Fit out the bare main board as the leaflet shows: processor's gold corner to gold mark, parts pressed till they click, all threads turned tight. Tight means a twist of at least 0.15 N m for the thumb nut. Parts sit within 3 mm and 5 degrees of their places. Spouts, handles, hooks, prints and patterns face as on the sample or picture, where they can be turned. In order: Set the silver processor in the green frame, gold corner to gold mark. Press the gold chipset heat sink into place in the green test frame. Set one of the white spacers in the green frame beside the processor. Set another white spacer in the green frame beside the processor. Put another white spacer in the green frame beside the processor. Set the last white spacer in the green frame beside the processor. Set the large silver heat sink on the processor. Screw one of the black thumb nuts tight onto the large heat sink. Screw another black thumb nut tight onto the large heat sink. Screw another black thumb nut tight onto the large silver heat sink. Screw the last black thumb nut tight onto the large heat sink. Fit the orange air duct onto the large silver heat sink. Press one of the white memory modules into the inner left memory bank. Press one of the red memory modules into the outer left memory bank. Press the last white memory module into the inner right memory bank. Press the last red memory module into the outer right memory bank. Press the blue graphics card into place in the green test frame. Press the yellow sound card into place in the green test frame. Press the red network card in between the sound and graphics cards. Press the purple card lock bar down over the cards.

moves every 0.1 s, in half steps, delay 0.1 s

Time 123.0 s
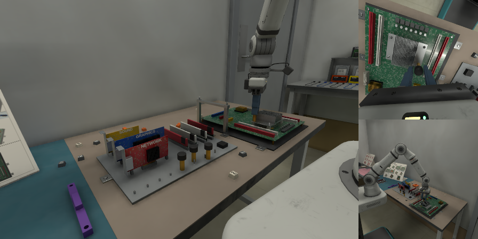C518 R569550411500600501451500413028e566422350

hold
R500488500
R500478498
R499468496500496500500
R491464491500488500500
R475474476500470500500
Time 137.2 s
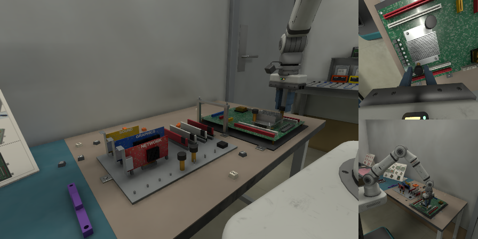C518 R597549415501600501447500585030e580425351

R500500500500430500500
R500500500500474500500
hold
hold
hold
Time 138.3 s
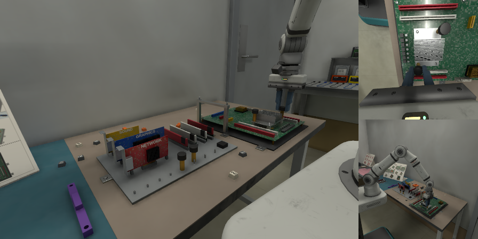C518 R596549415500600501441500581022e580425351

R502500500500622500500
R502500498500620500500
R502500498500620500500
R502500498500622500500
R502500498500622500500
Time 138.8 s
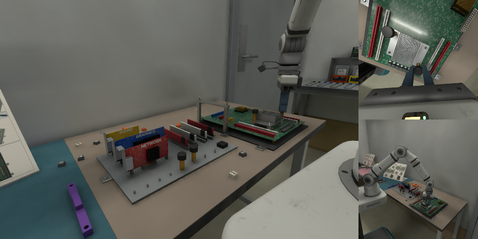C518 R596549415500600501537499593022e580425351

R502500498500622500500
R502500498500622498500
R502500498500622498500
R502500498500622500500
R500500498500620500500
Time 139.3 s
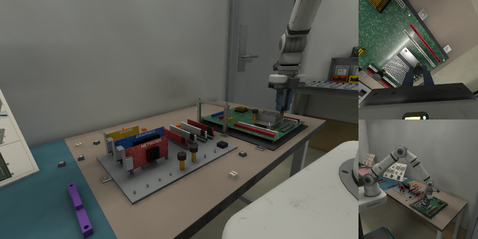C518 R596549415500600501600500495022e580425351

R500500498500620498500
R500500498500622500500
R500500498500622500500
R500500498500620500500
R500500498500620500500
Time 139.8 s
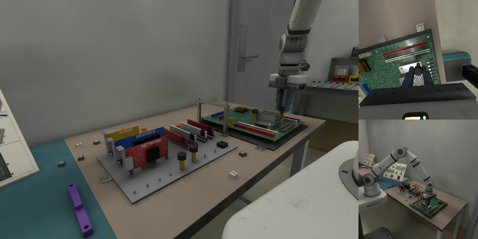C518 R597549415500600501549501413022e580425351

R500500498500620500500
R500500498500620500500
R500500498500622500500
R500500500500622500500
R500500500500620500500
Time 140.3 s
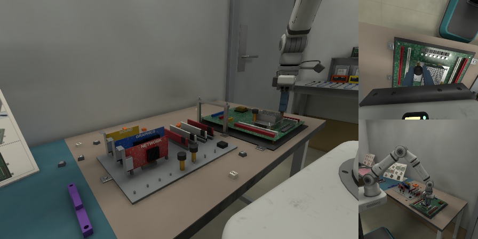C518 R597549415500600501433501425022e580425351

R500500500500620500500
R500500500500612500510
R500500500500572500508
hold
R500500500500504500500
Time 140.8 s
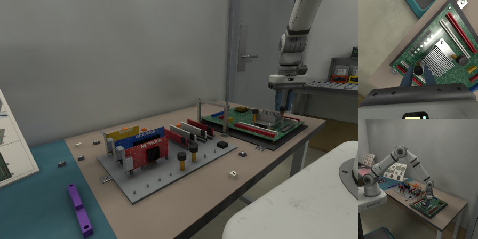C518 R597549415500600501400500503030e580425351

R500500500500492500500
R500500500500450500500
R500498500500404500500
R500498500500384500500
R500500500500380500500
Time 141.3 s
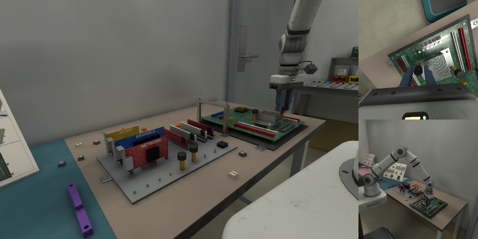C518 R597549415501600501409501458030e580425351

R500500500500378500500
R500500498500378500500
R500500498500380500500
R500500500498380500500
R500500500498380500500
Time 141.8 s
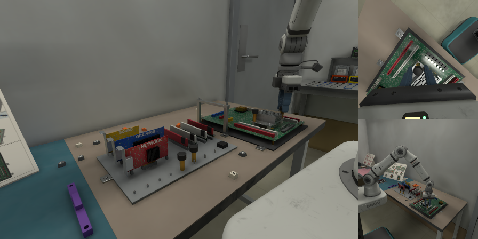C518 R597549415500600501488501401030e580425351

R500500500500380500500
R500498500500380500500
R500498500500378500500
R500500500500378500500
R502500500500380500500
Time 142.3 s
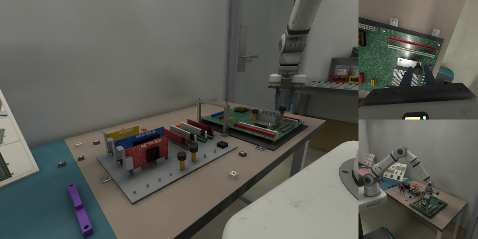C518 R596549415501600501584500446030e580425351

R500500500500380500500
R500500500498380500500
R500500500498380500500
R500500500500378500500
R500500500500378500500
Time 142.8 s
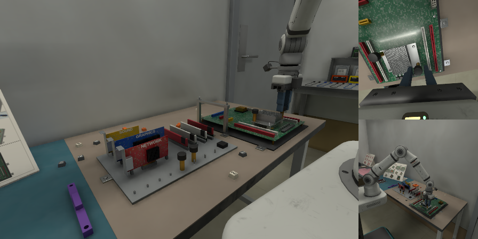C518 R597549415500600501579499562030e580425352

R500498500500380500500
R500500500500380500500
R500500500500380500500
R500500498500380500500
R500500500500378500500
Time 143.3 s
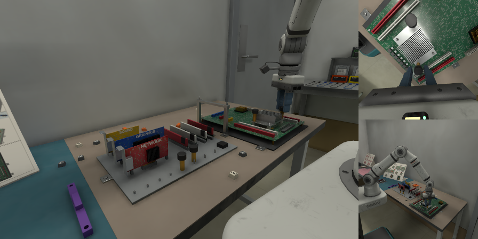C518 R597549415501600501478499598030e580425352

R500498500500378500500
R500500500500388500470
R500500500500430500500
R500500500500474500500
hold
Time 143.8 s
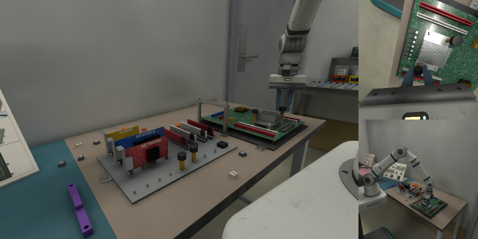C518 R596549415501600501412500547023e580425351

hold
hold
R500498498500550500500
R502498498500600500500
R502498498500620500500
R502498498500622500500
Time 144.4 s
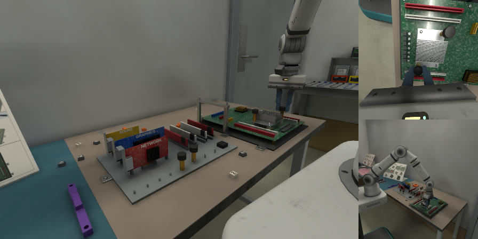C518 R596549415501600501432500574022e580425351

R502498498500620500500
R502498498500620500500
R502498498500622500500
R502498498500622500500
R502498498500620500500
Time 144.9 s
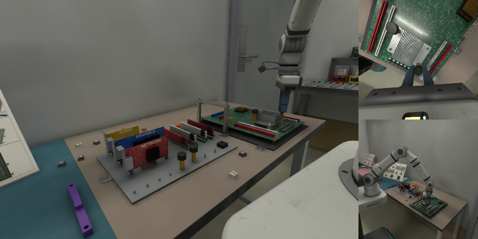C518 R596549415500600501526499596022e580425352

R502498498500620500500
R502498498500622498500
R502498498500622498500
R502498498500620498500
R502498498500620498500
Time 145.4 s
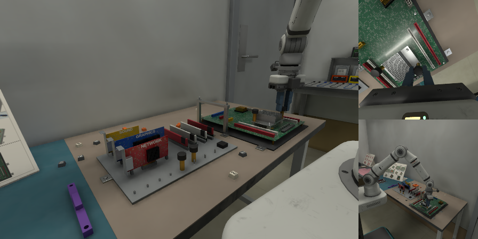C518 R596549415500600501600500506022e580425352

R502498498500622498500
R500498498500622498500
R500498498500620498500
R500498498500620500500
R500498498500622500500
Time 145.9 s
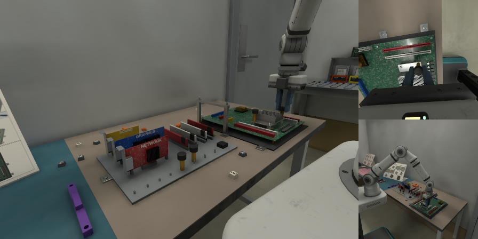C518 R596549415500600501549501413022e580425351

R500498498500622500500
R500498498500620500500
R500498498500620500500
R500498498500620500500
R500498498500620500500
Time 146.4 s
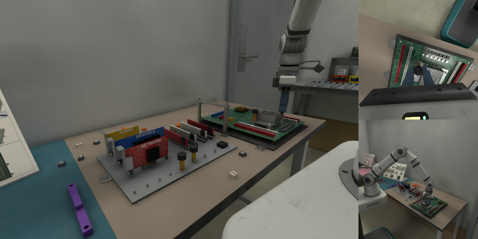C518 R596549415500600501443501418022e580425351

R500498498500622500500
R500498498500614500510
R500498498500570500509
R500498498500526500500
hold
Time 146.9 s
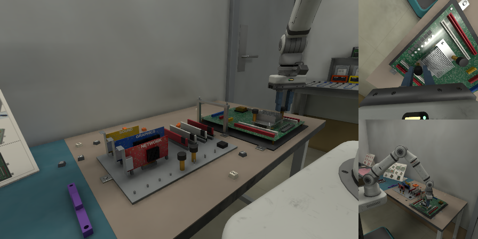C518 R596549415501600501400501501029e580425351

R500500502500492500500
R500500500500448500500
R500500500500404500500
R500500500500384500500
R500500500500380500500
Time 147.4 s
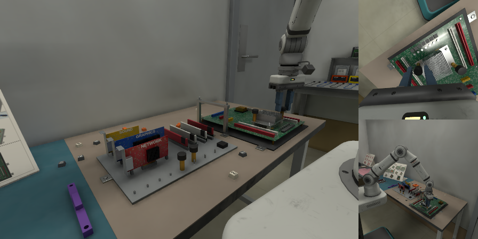C518 R597549415501600501402501478031e580425351

R500500500500380500500
R500500500500380500500
R500500500498378500500
R500500500498378500500
R500500500500380500500
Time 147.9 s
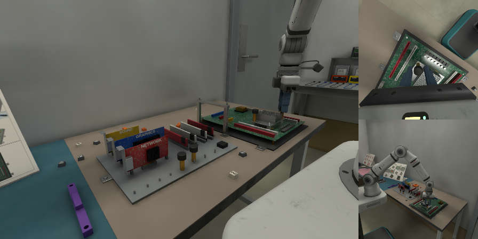C518 R597549415501600501488501401031e580425352

R500498500500380500500
R500498500500380500500
R500500500500380500500
R502500498500380500500
R500500498500378500500
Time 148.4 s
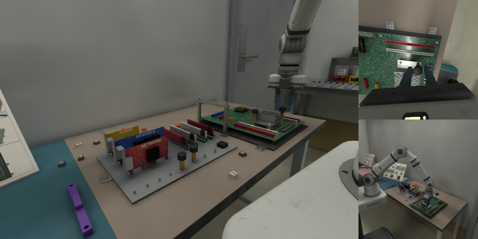C518 R596549415501600501584500446031e580425351

R500500500500378500500
R500500500498380500500
R500500500498380500500
R500500500500380500500
R500498500500380500500
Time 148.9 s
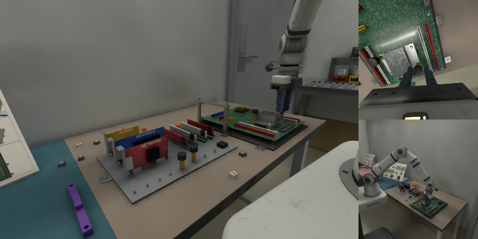C518 R597549415500600501590499543031e580425352

R500498500500380500500
R500500500500378500500
R500500500500378500500
R500500500500380500500
R500500500500380500500
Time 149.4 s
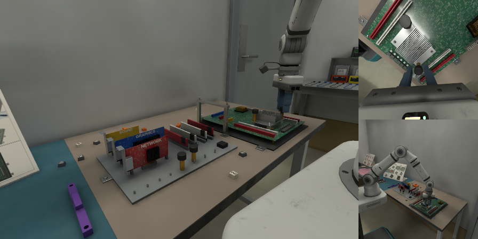C518 R597549415501600501489499599031e580425352

R500500500500380500500
R500500500500388500469
R500498500500428500500
hold
R500500498500496500500
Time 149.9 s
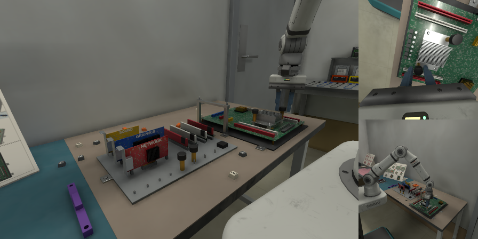C518 R597549415501600501412500547023e580425352

hold
hold
R500500498500552500500
R502500498500602500500
R502500498500620500500
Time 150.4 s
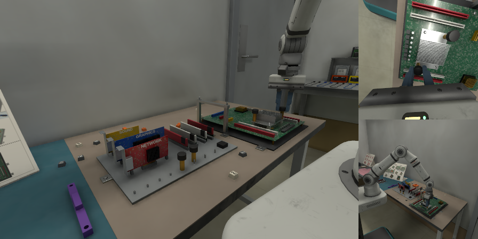C518 R596549415501600501425500566022e580425352

R502500498500620500500
R502500498500622500500
R502500498502622500500
R502500498502622500500
R502500498500622500500
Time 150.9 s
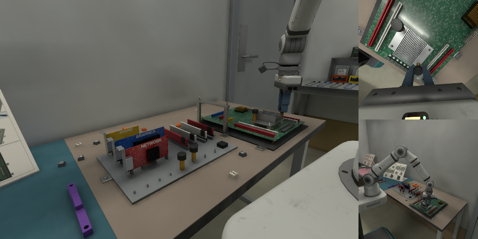C518 R596549415500600501515499599022e580425352

R502500498500622500500
R502500498500622498500
R502500498500622498500
R502500498500622498500
R502500498500620498500
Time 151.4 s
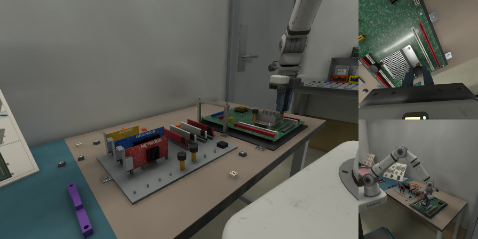C518 R596549415500600501598500518022e580425352

R502500498500620498500
R502500498500622498500
R502500498500622498500
R502500498500622498500
R502500498500622500500
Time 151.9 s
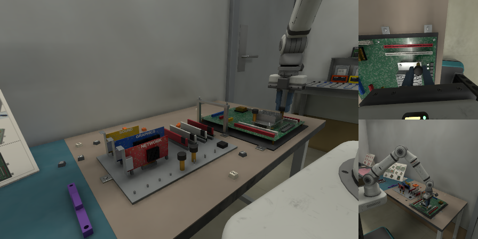C518 R596550415500600501558501419022e580425352

R502500498498620500500
R502500498498620500500
R502500498498622500500
R502500498500622500500
R502500498500622500500
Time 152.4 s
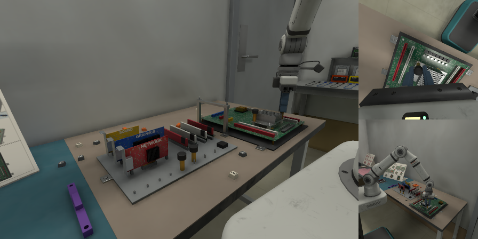C518 R596550415500600501452501412022e580425352

R502500498500622500500
R502500498500620500500
R502500498500612500510
R502500498500572500508
hold
